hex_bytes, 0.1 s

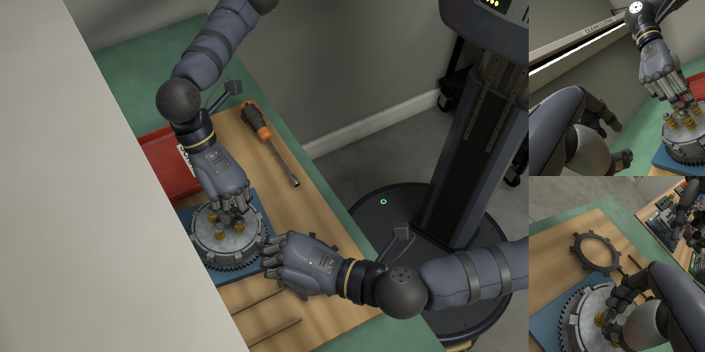R -61 1002 641, 0 100 0, 66 0 -75, 17, tips 15 31 125, 23 63 126, 7 63 126, -10 40 66, -22 40 59. L 13 936 486, -56 79 26, 72 62 -33, 13, tips 15 -27 124, 15 -66 125, 7 -43 74, -10 -40 66, -21 -39 60. Base. Camera 1117, 0 82 57, 100 0 0

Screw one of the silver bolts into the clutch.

7FD7FA80C8037FF62AF137FF82C8008007DA8007FF7DB7FE800800800800800800800800800800800800DE5800800800800800800800800800800800800800800800800800800
